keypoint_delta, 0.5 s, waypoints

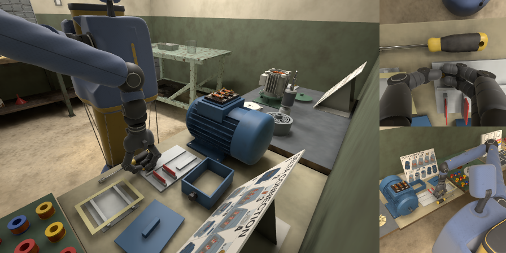R -173 522 553, 0 100 0, 76 0 65, 1, tips 0 -13 159, 15 9 159, -15 12 160. Camera 534, 1 51 86, 100 -2 0

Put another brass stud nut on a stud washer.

R500474500503501504496501498t500503499i500500500m500496499
